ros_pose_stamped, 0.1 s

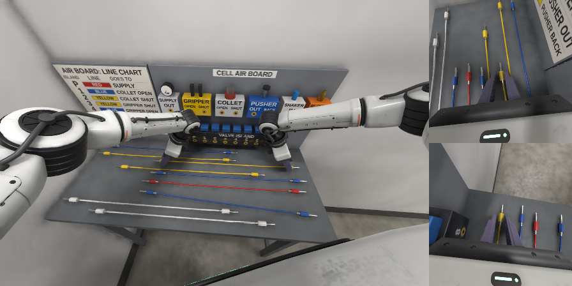R 417 -396 22, -15 -51 -85, -96 28 0, 25. L 562 109 20, 15 51 -85, 96 -29 0, 24. Base. Head -13 47. Camera 147 -18 532, 66 -16 -73, -23 -97 0
right_pose: {position: {x: 0.4166, y: -0.3962, z: 0.0224}, orientation: {x: 0.575, y: -0.771, z: 0.165, w: 0.219}}
right_gripper: {position: 0.0245}
left_pose: {position: {x: 0.5623, y: 0.1090, z: 0.0197}, orientation: {x: -0.770, y: -0.575, z: -0.222, w: 0.163}}
left_gripper: {position: 0.0243}
base: {forward: 0.0000, left: 0.0000, turn_left: 0.000}
head: {pan: -0.231, tilt: 0.822}

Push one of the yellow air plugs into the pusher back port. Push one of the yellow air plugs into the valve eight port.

right_pose: {position: {x: 0.4168, y: -0.3972, z: 0.0154}, orientation: {x: 0.576, y: -0.771, z: 0.166, w: 0.217}}
left_pose: {position: {x: 0.5619, y: 0.1082, z: 0.0164}, orientation: {x: -0.770, y: -0.575, z: -0.221, w: 0.164}}
base: {forward: -0.0001, left: 0.0000, turn_left: 0.000}
